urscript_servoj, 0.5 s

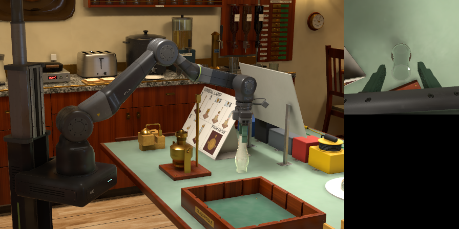R joints -46 61 43 0 76 22, 584 454 951, 0 0 -100, 41 -91 0, 62. Torso joints 481. Base. Camera 1082 -1540 1514, -37 90 -22, 92 38 1
servoj([-0.8078, 1.0657, 0.7562, -0.0021, 1.3201, 0.3899])
rq_move(112)
set_torso([0.481])
set_base([0.000, 0.000, 0.0000])

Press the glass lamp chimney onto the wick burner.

servoj([-0.8091, 1.0908, 0.7761, -0.0020, 1.2734, 0.3913])
